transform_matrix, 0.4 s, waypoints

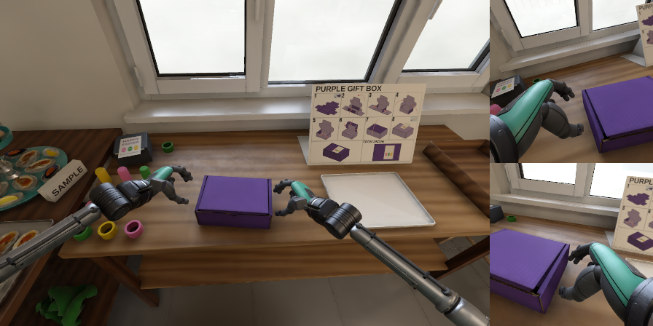R 498 -135 47, 25 52 -82, 97 -13 21, 60, tips 15 9 124, 23 84 125, 6 84 125, -10 40 66, -22 39 59. L 525 145 94, 18 -49 -85, -98 -1 -21, 60, tips 15 -9 124, 24 -84 125, 6 -84 125, -10 -40 66, -21 -39 60. Base. Head -3 40. Camera 118 -4 590, 72 -5 -70, -6 -100 1
right matrix: 0.000 0.969 0.249 0.498 0.842 -0.134 0.522 -0.135 0.539 0.209 -0.816 0.047; gripper: 0.060; thumb: 0.015 0.009 0.124; index: 0.023 0.084 0.125; middle: 0.006 0.084 0.125; ring: -0.010 0.040 0.066; little: -0.022 0.039 0.059
left matrix: -0.093 -0.978 0.185 0.525 -0.870 -0.011 -0.493 0.145 0.484 -0.206 -0.850 0.094; gripper: 0.060; thumb: 0.015 -0.009 0.124; index: 0.024 -0.084 0.125; middle: 0.006 -0.084 0.125; ring: -0.010 -0.040 0.066; little: -0.021 -0.039 0.060
base: 0.000 0.000 0.000
head: -0.060 0.694

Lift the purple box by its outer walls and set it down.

right matrix: 0.040 0.960 0.278 0.500 0.843 -0.182 0.506 -0.131 0.536 0.214 -0.817 0.045; gripper: 0.059; index: 0.023 0.085 0.125; middle: 0.006 0.085 0.125; ring: -0.010 0.040 0.067; little: -0.021 0.040 0.060
left matrix: -0.097 -0.978 0.186 0.525 -0.836 -0.021 -0.548 0.133 0.540 -0.208 -0.815 0.046; middle: 0.006 -0.085 0.125
